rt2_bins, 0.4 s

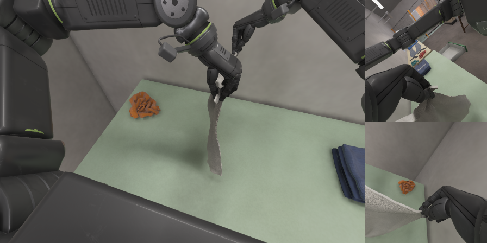R 616 -10 1338, -8 4 -100, 47 88 0, 0, tips 12 41 103, 19 44 106, 2 41 105, -10 38 102, -23 40 91. L 395 9 1338, -1 -9 -100, 3 100 -9, 2, tips 14 -29 106, 18 -44 106, 4 -43 106, -11 -39 103, -23 -40 92. Base. Head 17 54. Camera 126 22 1585, 55 17 -81, 29 -96 0

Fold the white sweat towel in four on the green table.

0 121 113 125 128 128 128 255 128 128 128 128 128 128 128 128 128 128 128 128 128 128 128 119 110 125 128 128 128 255 128 128 128 128 128 128 128 128 128 128 128 128 128 128 128 128 128 128 128 128
